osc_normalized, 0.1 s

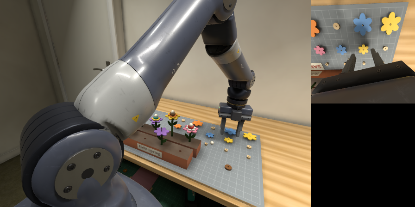R 583 -183 60, -1 1 -100, 26 -97 -1, 48. Base. Camera -31 -192 421, 79 47 -39, 50 -86 -1

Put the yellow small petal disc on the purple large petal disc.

[0.001, -0.004, -0.004, 0.000, 0.000, 0.000, 0.13, 0.000, 0.000, 0.000]
